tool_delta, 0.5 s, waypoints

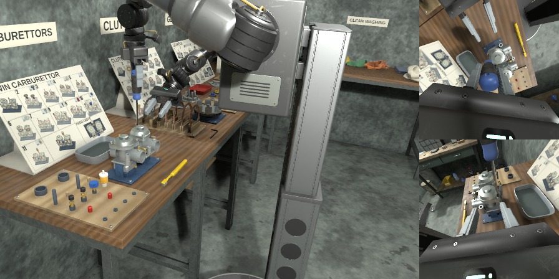R -173 420 1186, -33 42 -84, -93 0 37, 48. L -221 296 1129, 4 100 2, 48 0 -88, 33. Base. Camera 1428, 3 40 92, 100 -6 0

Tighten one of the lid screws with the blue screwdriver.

R500501500 L498503505496499585467 B500500500
